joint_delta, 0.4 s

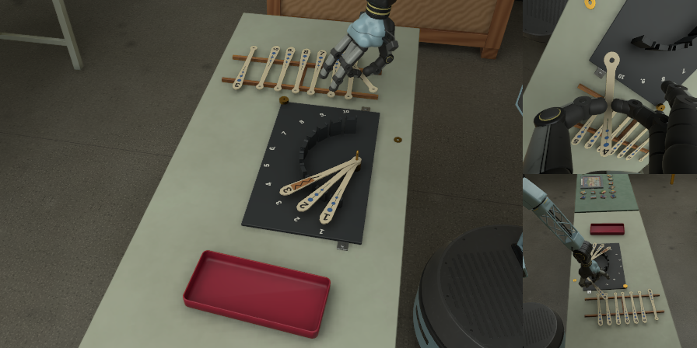R joints 49 23 14 124 4 28 -56, 517 -300 98, 15 5 -99, 95 26 16, 5, tips 0 -16 157, 30 95 176, 0 12 161, -30 95 176. Torso joints 507. Camera 855 937 1008, -3 -70 -71, -100 8 -4

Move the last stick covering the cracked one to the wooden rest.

R497517440500525464600495t500503498i500500500m500491494r500500500
